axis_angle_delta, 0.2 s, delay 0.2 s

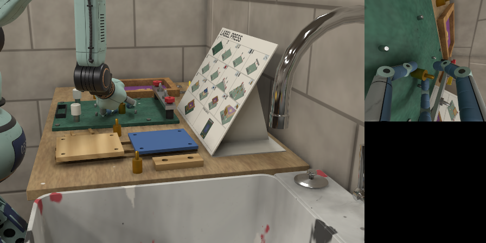R 346 98 43, 32 80 -51, 72 14 68, 37, tips 0 -27 146, 23 13 147, -23 13 146. Base. Camera 266 -1184 391, 20 93 -30, 98 -21 1

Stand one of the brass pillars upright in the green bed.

position: -0.5 -1.4 1.8; rotation: -0.86 0.50 -0.09 16.0; gripper: 3.7; thumb: 0.0 0.0 0.0; index: 0.0 0.0 0.0; middle: 0.0 0.0 0.0
